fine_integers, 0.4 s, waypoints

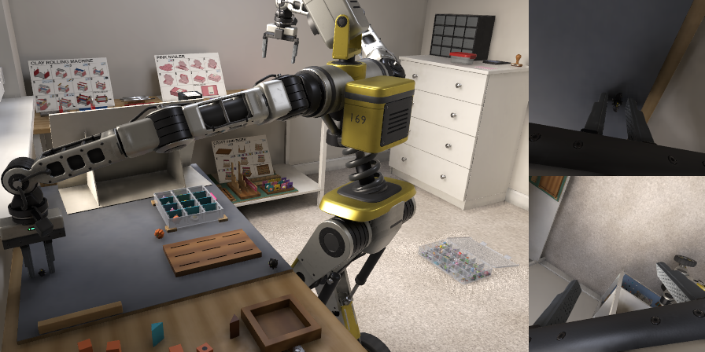R 586 -317 334, 15 0 -99, -88 -45 -13, 110. L 228 768 24, 0 0 -100, 26 96 0, 26. Base. Camera -655 995 551, 66 -66 -37, -70 -71 1
58613,-31697,33372,-26024,16073,-1939,11000,22807,76828,2425,4177,31103,54,2603,0,0,0

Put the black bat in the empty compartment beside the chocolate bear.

58618,-31720,33380,-26023,16073,-1940,11000,22827,76793,2333,4184,31104,46,846,-2,5,1
